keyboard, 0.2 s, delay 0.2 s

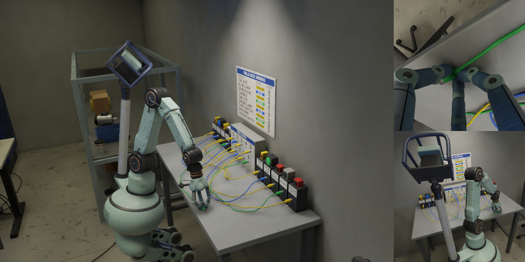R -31 924 1352, 14 97 -21, 70 5 71, 5, tips 0 -20 145, 2 3 144, -7 2 146. Base. Camera 937, -3 37 93, 100 7 0

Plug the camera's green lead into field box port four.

> d5 r26 w5 z20 thumb 0 -7 6 index 6 4 12 middle -6 3 11
